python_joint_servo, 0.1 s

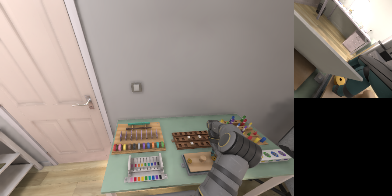R joints 56 47 22 84 146 -88 -19, 314 -310 62, 0 0 -100, -100 8 0, 28, tips 12 18 104, 18 59 106, 3 58 105. Torso joints 510. Base. Camera 29 150 724, 84 -8 -53, -9 -100 0
arm.servo_j([0.976, 0.813, 0.385, 1.459, 2.553, -1.542, -0.331])
arm.gripper.move(0.028)
arm.move_thumb(0.012, 0.018, 0.104)
arm.move_index(0.018, 0.059, 0.106)
arm.move_middle(0.003, 0.058, 0.105)
torso.move(0.510)
base.move(0.000, 0.000, 0.000)

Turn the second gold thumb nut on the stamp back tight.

arm.servo_j([0.981, 0.653, 0.434, 1.751, 2.274, -1.295, -0.636])
arm.gripper.move(0.034)
arm.move_thumb(0.013, 0.017, 0.104)
arm.move_index(0.018, 0.063, 0.106)
arm.move_middle(0.003, 0.062, 0.105)
